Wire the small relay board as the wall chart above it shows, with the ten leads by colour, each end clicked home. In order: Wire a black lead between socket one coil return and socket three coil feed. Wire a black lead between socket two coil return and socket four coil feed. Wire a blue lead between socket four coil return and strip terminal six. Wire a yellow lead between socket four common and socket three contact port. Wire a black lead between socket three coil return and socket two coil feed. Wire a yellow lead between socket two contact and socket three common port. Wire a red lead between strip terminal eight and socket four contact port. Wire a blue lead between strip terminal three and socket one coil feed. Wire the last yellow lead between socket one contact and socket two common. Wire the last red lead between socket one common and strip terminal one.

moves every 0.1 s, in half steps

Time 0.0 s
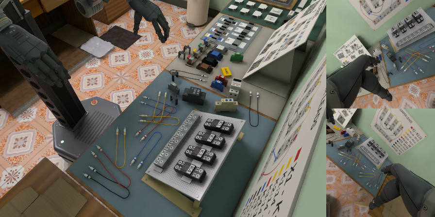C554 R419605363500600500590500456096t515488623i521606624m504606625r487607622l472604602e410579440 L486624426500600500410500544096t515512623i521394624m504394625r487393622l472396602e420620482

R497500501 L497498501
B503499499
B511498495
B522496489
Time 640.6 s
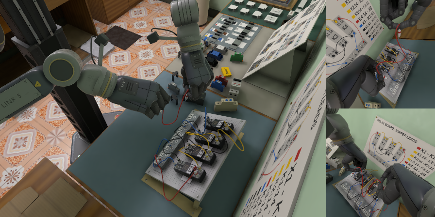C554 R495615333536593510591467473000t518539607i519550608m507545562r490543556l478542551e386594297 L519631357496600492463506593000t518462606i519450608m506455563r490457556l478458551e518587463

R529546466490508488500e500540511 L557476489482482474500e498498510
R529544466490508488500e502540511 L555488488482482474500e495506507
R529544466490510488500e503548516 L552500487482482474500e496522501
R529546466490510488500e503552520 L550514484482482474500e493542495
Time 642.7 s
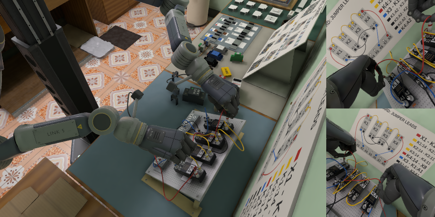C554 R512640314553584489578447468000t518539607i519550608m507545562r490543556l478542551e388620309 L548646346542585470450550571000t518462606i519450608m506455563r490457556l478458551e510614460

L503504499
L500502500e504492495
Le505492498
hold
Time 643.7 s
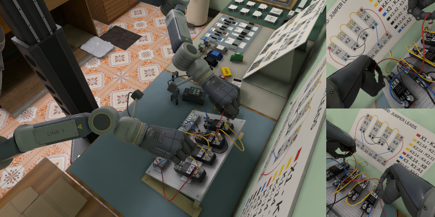C554 R512640314553584489578447468000t518539607i519550608m507545562r490543556l478542551e388620309 L549647346542585470450550571000t518462606i519450608m506455563r490457556l478458551e510613459

L500504500
L500506500
L502508501
Lt501491496
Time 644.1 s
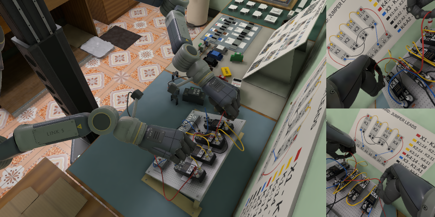C554 R512640315553584489578447468000t518539607i519550608m507545562r490543556l478542551e388620309 L549647346542585469450550571000t518462605i519450607m506455563r490457556l478458551e510614459

L502506501
hold
hold
L502510501t501489495i502511494
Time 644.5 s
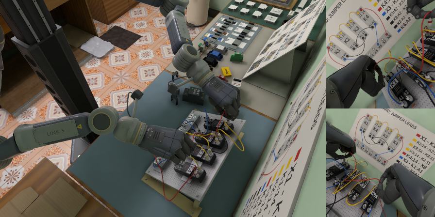C554 R512640315553584489578447468000t518539607i519550608m507545562r490543556l478542551e388620309 L549647345542585469450550571000t518462605i519450607m506455563r490457556l478458551e510614459

L504514501t502484492i503515490
L506516502t502484491i503515489
L508520501
L506522500
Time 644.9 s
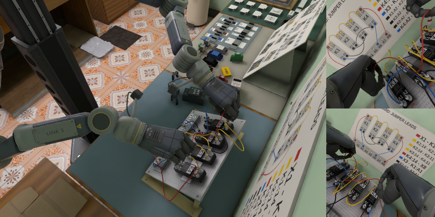C554 R512640315553584489578446468000t518539607i519550608m507545562r490543556l478542551e388620309 L549648345542585469451550571000t518461605i520450607m506455563r490457556l478458551e509615459

L506524500
L511524500
hold
L509522499
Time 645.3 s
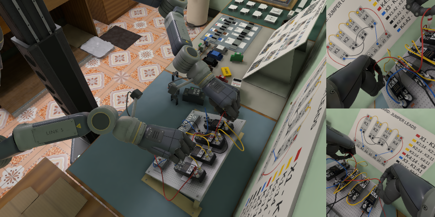C554 R512640315553584489578446468000t518539607i519550608m507545562r490543556l478542551e388620309 L549649345543585469451551571000t518460604i520450606m506455563r490457556l478458551e509615459

L505522498
L504522499
L505522504
L505518504
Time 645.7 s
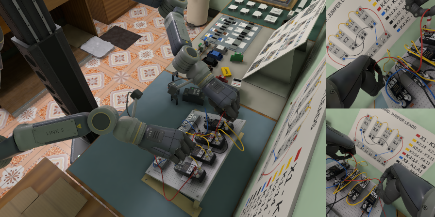C554 R512640315553584489578446468000t518539607i519550608m507545562r490543556l478542551e388620309 L549649345542585469451551571000t518460604i520450606m506455563r490457556l478458551e509615459

L506512502
hold
hold
hold
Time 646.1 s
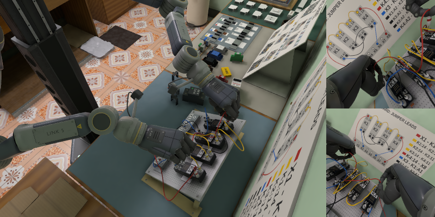C554 R512640315553584489578447468000t518539607i519550608m507545562r490543556l478542551e388620308 L549649345542585469450550571000t518460604i520450606m506455563r490457556l478458551e509615459

hold
L506518500
L507522498
L509528499
